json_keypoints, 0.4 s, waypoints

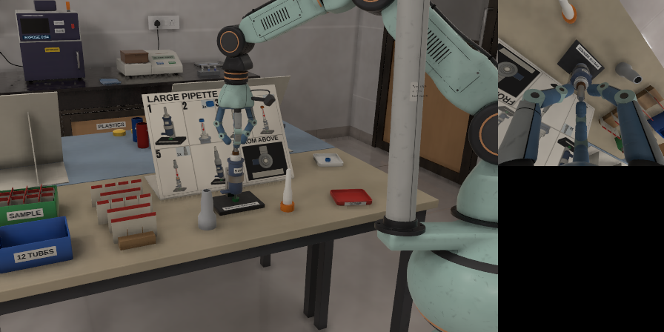R 300 501 182, 1 0 -100, -56 83 0, 25, tips 0 -21 146, 17 10 145, -18 10 146. Base. Camera -902 532 555, 94 -5 -35, -5 -100 1
{"arm": {"points": [299.5, 500.7, 301.6, 312.7, 482.4, 181.6, 287.6, 519.5, 181.6], "thumb": [0.0, -21.0, 145.8], "index": [17.1, 9.7, 145.4], "middle": [-17.8, 10.4, 145.5]}, "base": [0.0, 0.0, 0.000]}

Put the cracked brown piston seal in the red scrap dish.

{"arm": {"points": [299.5, 500.0, 279.4, 314.3, 480.2, 159.4, 286.6, 521.1, 159.4], "thumb": [0.0, -22.6, 146.6], "index": [19.9, 11.5, 146.3], "middle": [-19.7, 11.4, 146.3]}, "base": [-0.1, 0.1, 0.000]}
